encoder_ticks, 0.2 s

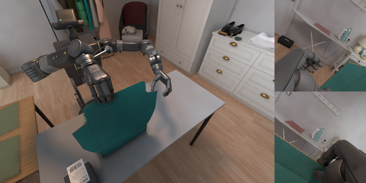R joints 122 9 -80 55 52 -66 50, 739 -41 417, 51 0 -86, 86 1 51, 3, tips 15 34 125, 22 51 126, 4 52 124, -13 49 123, -28 53 109. L joints 98 55 -80 85 74 -26 92, 711 234 279, 44 -83 -34, -88 -47 0, 52, tips 15 -13 124, 21 -80 125, 4 -80 125, -13 -81 121, -28 -83 109. Torso joints 189. Base. Camera 1069 -138 782, -59 38 -71, 56 83 -1
3431,2154,1132,2670,2636,1294,2612,3,15,34,125,22,51,126,4,52,124,-13,49,123,-28,53,109,3164,2671,1142,3012,2892,1750,3099,52,15,-13,124,21,-80,125,4,-80,125,-13,-81,121,-28,-83,109,189,0,0,2048

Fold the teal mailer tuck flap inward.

3422,2186,1120,2747,2585,1302,2672,0,17,50,120,21,47,125,4,52,124,-13,47,121,-28,52,109,3165,2671,1142,3011,2892,1749,3099,52,15,-13,124,21,-80,126,4,-81,125,-13,-81,121,-28,-83,110,189,0,0,2048
